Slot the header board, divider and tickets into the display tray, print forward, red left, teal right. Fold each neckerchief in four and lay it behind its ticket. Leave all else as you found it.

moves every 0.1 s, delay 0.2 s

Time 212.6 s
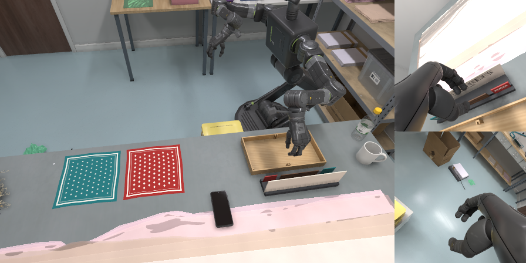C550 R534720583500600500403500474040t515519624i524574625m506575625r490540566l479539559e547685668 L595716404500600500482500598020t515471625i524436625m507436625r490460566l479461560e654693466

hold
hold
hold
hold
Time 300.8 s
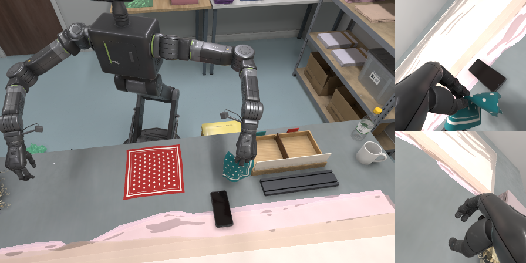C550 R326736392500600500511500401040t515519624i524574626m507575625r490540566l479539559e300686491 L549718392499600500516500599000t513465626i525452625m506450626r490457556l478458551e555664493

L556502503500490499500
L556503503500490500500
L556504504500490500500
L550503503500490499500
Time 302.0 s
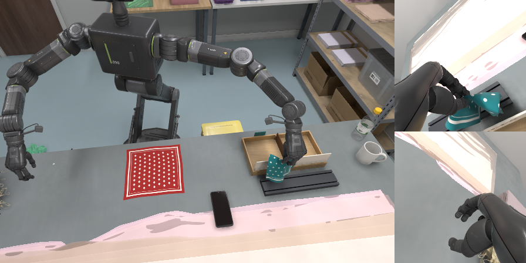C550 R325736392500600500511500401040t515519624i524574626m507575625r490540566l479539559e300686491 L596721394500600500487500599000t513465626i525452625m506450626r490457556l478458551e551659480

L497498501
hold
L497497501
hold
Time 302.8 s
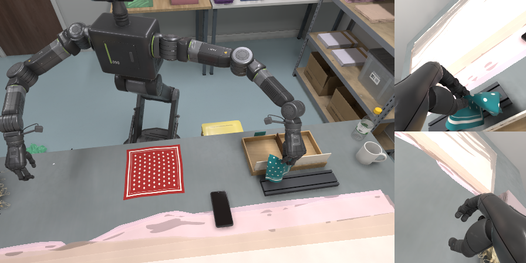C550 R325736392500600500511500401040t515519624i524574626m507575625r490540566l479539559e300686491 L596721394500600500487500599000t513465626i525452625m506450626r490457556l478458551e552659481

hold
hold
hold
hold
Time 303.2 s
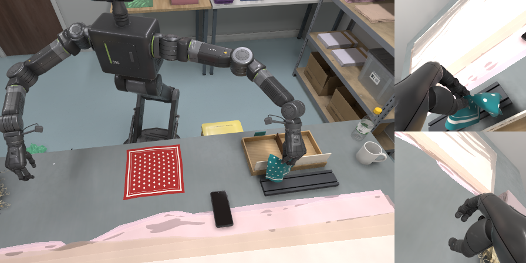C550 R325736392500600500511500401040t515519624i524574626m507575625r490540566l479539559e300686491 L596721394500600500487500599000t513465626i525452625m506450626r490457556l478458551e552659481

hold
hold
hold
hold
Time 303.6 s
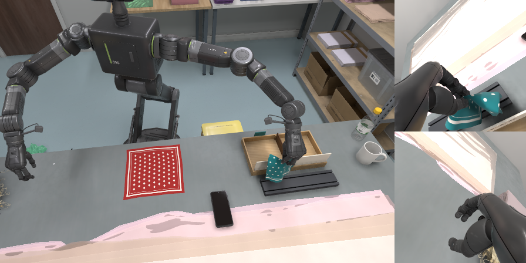C550 R325736392500600500511500401040t515519624i524574626m507575625r490540566l479539559e300686491 L596721394500600500487500599000t513465626i525452625m506450626r490457556l478458551e552659481

hold
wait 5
L498501509
L497505518498500500500
L496509529496500499500
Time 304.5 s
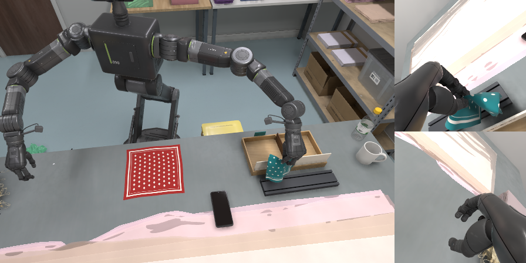C550 R325736392500600500511500401040t515519624i524574626m507575625r490540566l479539559e300686491 L596721394500600500487500599000t513465626i525452625m506450626r490457556l478458551e552659481

L494511536495500499500
L493514539495500499500
L493517538495500500500
L494520536495500500500
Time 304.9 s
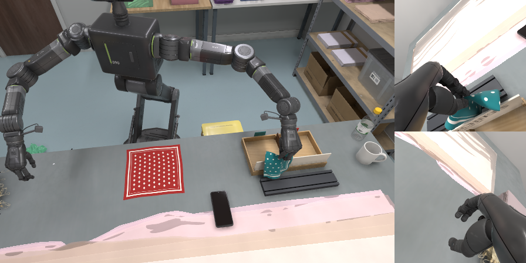C550 R325736392500600500511500401040t515519624i524574626m507575625r490540566l479539559e300686491 L595725405501600495487505599000t513465626i525452625m506450626r490457556l478458551e556665501

L494523533495500500500
L495526532495500500500
L495527530496500500500
L495528530
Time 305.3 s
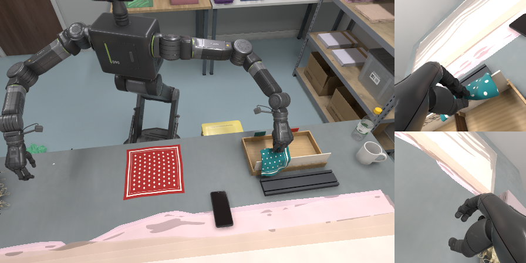C550 R325736392500600500511500401040t515519624i524574626m507575625r490540566l479539559e300686491 L592734419502599488487513598000t513465626i525452625m506450626r490457556l478458551e555671517

L495528529
L495528528501500500500
L495528528503500500500
L495528528505500501500
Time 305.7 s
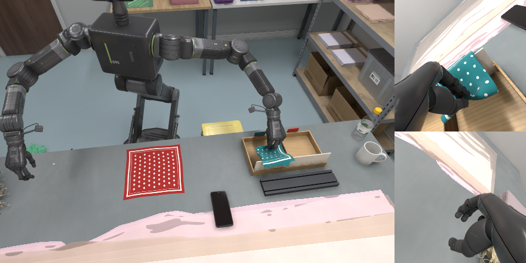C550 R325736392500600500511500401040t515519624i524574626m507575625r490540566l479539559e300686491 L591746431502599485487515598000t513465626i525452625m506450626r490457556l478458551e552677526

L495528527506500501500t503477493i497506498
L496523521506500501500t503484495i499499500m500503497r500501502l500501501
L497517515505500500500t502497498i500491501m501493499r500502505l501502505
L499508507t502507498i499491499m500486499r500504507l500501505
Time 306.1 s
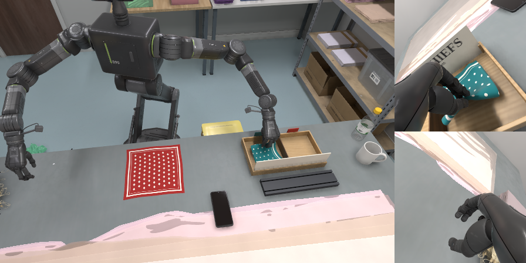C550 R325736392500600500511500401040t515519624i524574626m507575625r490540566l479539559e300686491 L589756441501600490487510599000t513465626i524452625m506450626r490457556l478458551e551679530

L499502503t501510499i500485500m500487499r500502507l501502507
Li500489500m500491500
Li500495500m500497500r500499503
Lt500501500l500500501
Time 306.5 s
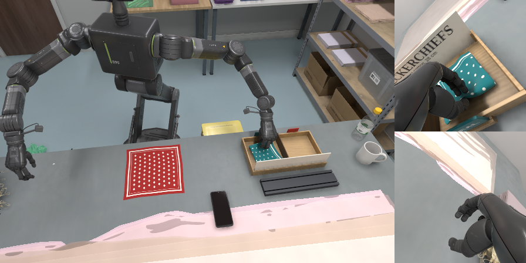C550 R326736392500600500511500401040t515519624i524574626m507575625r490540566l479539559e300686491 L589761445501600495487505599015t515468624i524440625m506437625r490460563l478460557e550680530

Lr500500501
hold
L500499498
hold
hold
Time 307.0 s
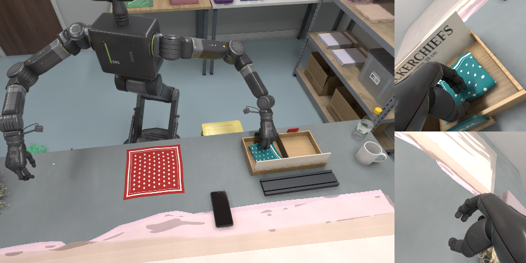C550 R325736392500600500511500401040t515519624i524574626m507575625r490540566l479539559e300686491 L589761446501600495487505599023t515472624i524435625m506434625r490460566l479461560e550680530

hold
R509502502 L498489500
R522503504 L499479500
R537506507 L499466500
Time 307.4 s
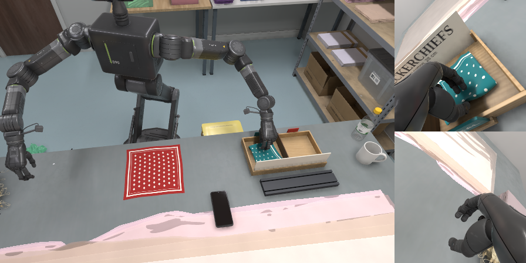C550 R326736392500600500511500401040t515519624i524574626m507575625r490540566l479539559e300686491 L589760445501600495487505599023t515472624i524435625m506434625r490460566l479461560e550679530

R547507508e508506492 L498458499
R553509510 L495456498
R553508509 L491461497t500503500i500496500m500497500
R553509510 L483469495t500509500i500491500m500491500
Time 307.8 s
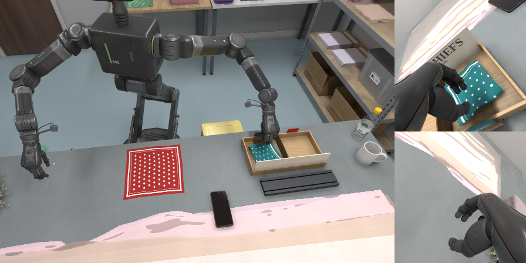C550 R344738395500600499511499401040t515519624i524574626m507575625r490540566l479539559e303689488 L589745445501600495487505599023t515472624i524435625m506434625r490460566l479461560e551670534

R552508509 L475477493
R553508510 L464487490501501500500
R553508510e524511483 L457496487
R554508510500499500500 L450503485e503479491
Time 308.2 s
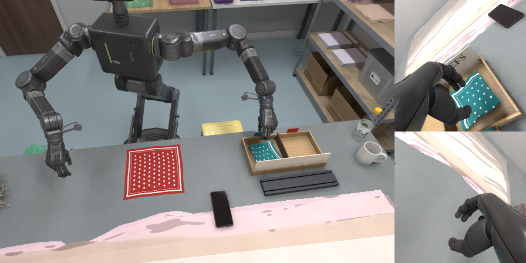C550 R363741399500600499511499401040t515519624i524574626m507575625r490540566l479539559e308693484 L582736443501600495487505599039t515480624i524426625m506426625r490460566l479461560e551663536

R552508509 L447506485501500501500e504486487
R553509509 L445508485e504497487
R553507509 L444507484e504510489
R553508510 L445508485e503522489
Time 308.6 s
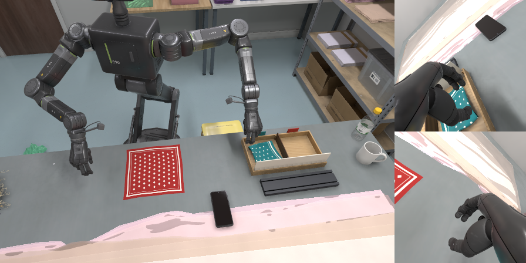C550 R388745403500600499512499401040t515519624i524574626m507575625r490540566l479539559e322699476 L559738437501600497488504599040t515481624i524426625m506425625r490460566l479461560e552655532

R552507510 L446506484500500500500e504523487
R552509510 L447507484501500500500e505523480
R551507509 L445506484
R542507508 L445508484501500500500
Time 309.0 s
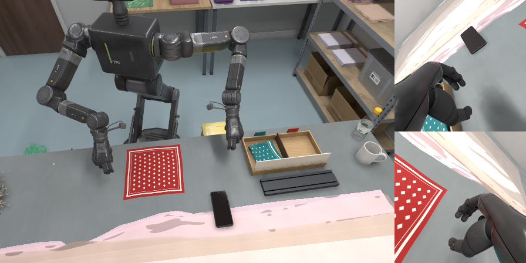C550 R410748407500600499512499401040t515519624i524574626m507575625r490540566l479539559e337704470 L537741431500600497488503599040t515481624i524426625m506425625r490460566l479461560e554664526

R531503505500500500500 L446507484e506499452
R516502503 L445507484501501500500e504490439
L445508486e500485432
L445508485
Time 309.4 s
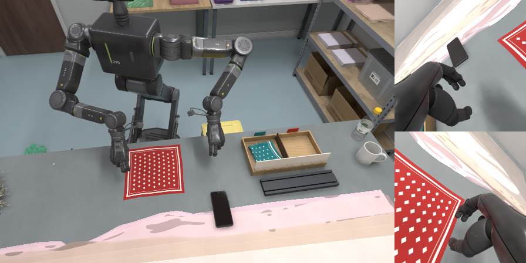C550 R424750409499600500512500401040t515519624i524574626m507575625r490540566l479539559e348706467 L516745425501600498488502599040t515481624i524426625m506425625r490460566l479461560e556665508

L445508485501500501500
L445508485e480504434
L448507486
L456506489
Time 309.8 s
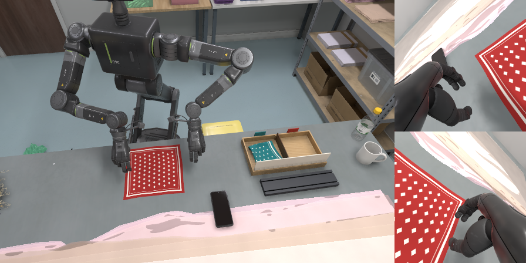C550 R423751409500600500511500401040t515519624i524574626m507575625r490540566l479539559e348706468 L496748420500600499489501599040t515481624i524426625m506425625r490460566l479461560e553662486

L468503491500500500500
L482501496
hold
hold
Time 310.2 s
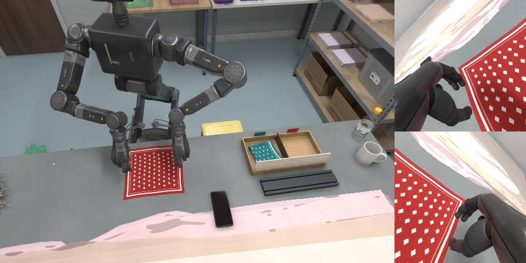C550 R423751409500600500512500401040t515519624i524574626m507575625r490540566l479539559e348707467 L480751415500600500488500599040t515481624i524426625m506425625r490460566l479461560e544665465

L500499501
hold
hold
hold
R498499501
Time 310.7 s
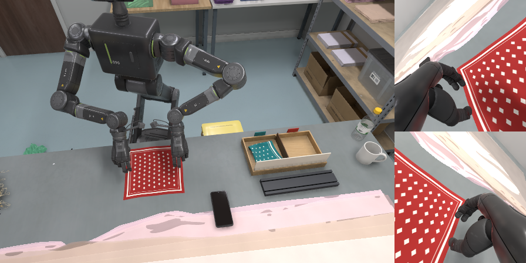C550 R424751409500600500512500401040t515519624i524574626m507575625r490540566l479539559e348707467 L480751415500600500488500599040t515481624i524426625m506425625r490460566l479461560e543665464

L500499502
R498499501
hold
hold
hold
